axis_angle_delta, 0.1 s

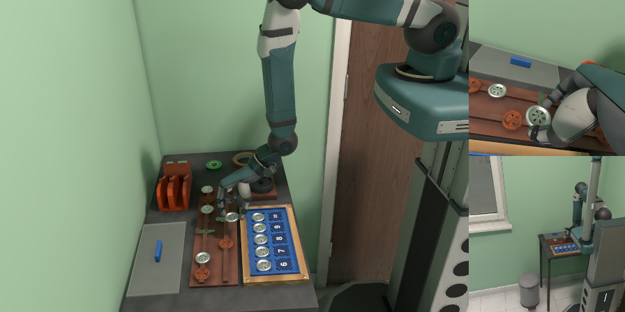R 535 74 908, 14 33 -93, 94 -34 2, 20, tips 15 21 124, 15 69 126, 6 44 67. Base. Camera 510 860 1550, 1 -86 -51, -100 3 -6

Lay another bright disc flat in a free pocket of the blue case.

position: -3.8 3.8 0.1; rotation: 0.03 0.05 1.00 5.2; gripper: 0.5; thumb: 0.0 0.5 -0.1; index: 0.1 -0.5 -0.1; middle: 0.0 0.0 0.0
base: 0.0 0.0 0.0
